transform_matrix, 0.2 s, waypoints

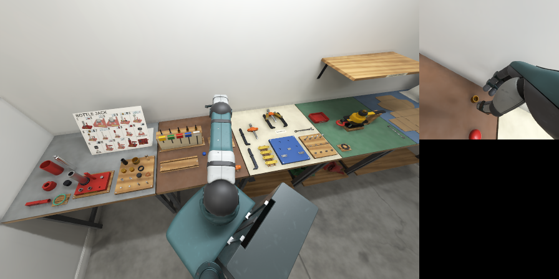R 582 -561 82, -1 1 -100, 67 -75 -1, 24, tips 15 27 125, 22 66 125, 4 67 126. Base. Head -46 52. Camera -7 119 866, 43 -44 -79, -72 -70 0
matrix: 0.746 0.665 -0.005 0.582 0.665 -0.746 0.008 -0.561 0.001 -0.009 -1.000 0.082; gripper: 0.024; thumb: 0.015 0.027 0.125; index: 0.022 0.066 0.125; middle: 0.004 0.067 0.126
base: 0.000 0.000 0.000
head: -0.799 0.907

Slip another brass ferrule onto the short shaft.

matrix: 0.751 0.661 0.000 0.586 0.661 -0.751 0.001 -0.577 0.001 -0.001 -1.000 0.062; thumb: 0.016 0.027 0.125; middle: 0.004 0.067 0.125
base: 0.000 0.000 0.001
head: -0.798 0.907
